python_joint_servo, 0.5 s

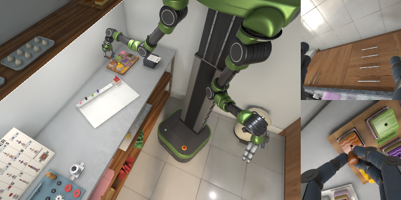R joints 77 27 70 34 -80 112, 267 -778 119, -4 -3 -100, -98 18 3, 6, tips 0 -12 145, 12 12 147, -12 11 147. L joints 61 -18 138 -39 -108 -76, 174 520 215, 21 37 -90, -97 16 -16, 126, tips 0 75 145, 12 -74 147, -12 -74 147. Torso joints 714. Base. Camera 773 397 1119, -37 -46 -81, -75 66 -3
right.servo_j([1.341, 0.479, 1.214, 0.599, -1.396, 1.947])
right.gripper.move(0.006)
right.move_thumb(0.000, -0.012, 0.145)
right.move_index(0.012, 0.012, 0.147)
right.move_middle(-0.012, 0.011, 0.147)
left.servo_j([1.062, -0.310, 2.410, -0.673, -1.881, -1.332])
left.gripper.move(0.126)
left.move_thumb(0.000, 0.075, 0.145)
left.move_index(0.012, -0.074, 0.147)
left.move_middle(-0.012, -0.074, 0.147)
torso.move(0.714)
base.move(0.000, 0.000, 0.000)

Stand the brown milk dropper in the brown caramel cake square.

right.servo_j([1.334, 0.480, 1.179, 0.584, -1.365, 1.933])
right.gripper.move(0.000)
right.move_thumb(0.000, -0.008, 0.144)
right.move_index(0.012, 0.009, 0.146)
right.move_middle(-0.012, 0.006, 0.145)
